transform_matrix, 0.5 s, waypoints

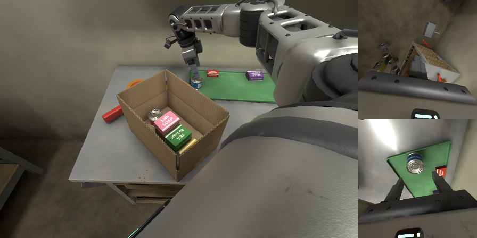R 472 -508 914, -27 -24 -93, 67 -75 0, 73. L 388 352 1092, 22 -13 -97, 84 -48 26, 0. Base. Head -43 53. Camera 94 -50 1339, 44 -41 -80, -68 -73 0
right matrix: 0.695 0.666 -0.271 0.472 0.620 -0.746 -0.242 -0.508 -0.363 0.001 -0.932 0.914; gripper: 0.073
left matrix: 0.500 0.837 0.223 0.388 0.866 -0.483 -0.128 0.352 0.001 0.257 -0.966 1.092; gripper: 0.000
base: 0.000 0.000 0.000
head: -0.748 0.926

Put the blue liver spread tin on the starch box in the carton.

right matrix: 0.695 0.667 -0.269 0.472 0.621 -0.745 -0.242 -0.507 -0.362 0.001 -0.932 0.848
head: -0.747 0.926
